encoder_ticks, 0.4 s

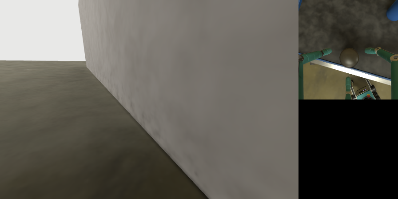R joints 126 22 -96 89 99 -95 -148, 689 -61 1104, 28 -11 -95, -81 -56 -17, 103, tips 0 -58 199, 50 29 200, -50 29 199. Torso joints 252. Base. Camera 248 -1903 898, 31 -90 -32, -94 -33 2
3485,2294,956,3061,3173,968,364,103,0,-58,199,50,29,200,-50,29,199,252,0,0,2048

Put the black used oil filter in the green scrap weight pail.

3469,2280,958,3004,3197,947,339,103,0,-58,199,50,29,200,-50,29,199,252,0,0,2048
